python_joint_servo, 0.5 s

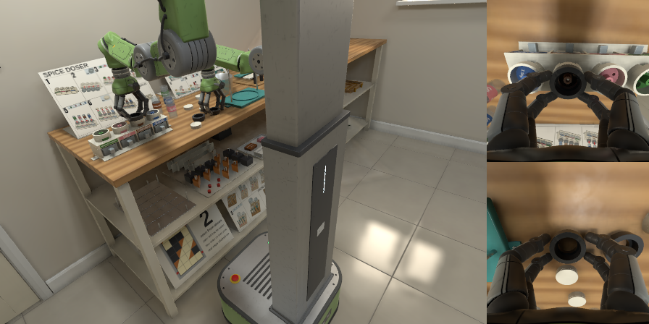R joints -2 -16 52 62 138 122 51, 472 -182 871, 0 0 -100, 1 100 0, 52, tips 18 -34 147, 18 35 147, -18 34 147, -18 -34 147. L joints -6 2 63 34 43 -124 -42, 561 148 950, 0 0 -100, 1 100 0, 46, tips 19 31 146, 18 -31 146, -18 -24 145, -18 24 146. Torso joints 804. Base. Camera -460 614 1333, 59 -61 -53, -75 -66 -9
right.servo_j([-0.039, -0.275, 0.911, 1.081, 2.413, 2.122, 0.885])
right.gripper.move(0.052)
right.move_thumb(0.018, -0.034, 0.147)
right.move_index(0.018, 0.035, 0.147)
right.move_middle(-0.018, 0.034, 0.147)
right.move_ring(-0.018, -0.034, 0.147)
left.servo_j([-0.103, 0.040, 1.103, 0.601, 0.753, -2.166, -0.727])
left.gripper.move(0.046)
left.move_thumb(0.019, 0.031, 0.146)
left.move_index(0.018, -0.031, 0.146)
left.move_middle(-0.018, -0.024, 0.145)
left.move_ring(-0.018, 0.024, 0.146)
torso.move(0.804)
base.move(0.000, 0.000, 0.000)

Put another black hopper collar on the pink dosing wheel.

right.servo_j([-0.039, -0.277, 0.912, 1.082, 2.412, 2.123, 0.885])
right.gripper.move(0.027)
right.move_thumb(0.018, -0.010, 0.140)
right.move_index(0.018, 0.001, 0.136)
right.move_middle(-0.018, 0.001, 0.136)
right.move_ring(-0.018, -0.001, 0.136)
left.servo_j([-0.104, 0.031, 1.102, 0.610, 0.746, -2.158, -0.731])
left.gripper.move(0.055)
left.move_thumb(0.019, 0.037, 0.146)
left.move_index(0.018, -0.036, 0.146)
left.move_middle(-0.018, -0.029, 0.145)
left.move_ring(-0.018, 0.029, 0.146)
